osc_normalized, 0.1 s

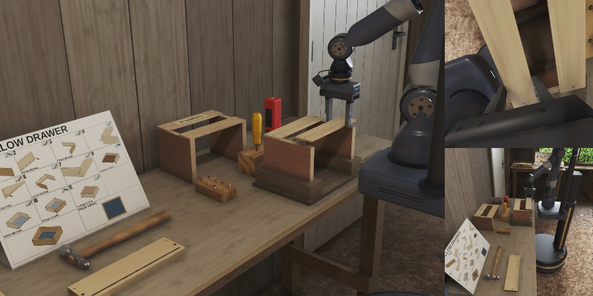R 277 79 192, 0 0 -100, 100 -3 0, 55. Base. Camera -505 1462 714, 63 -69 -36, -75 -66 -3

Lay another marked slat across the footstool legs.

[0.000, 0.000, 0.000, 0.000, 0.000, 0.000, 0.18, 0.000, 0.000, 0.000]
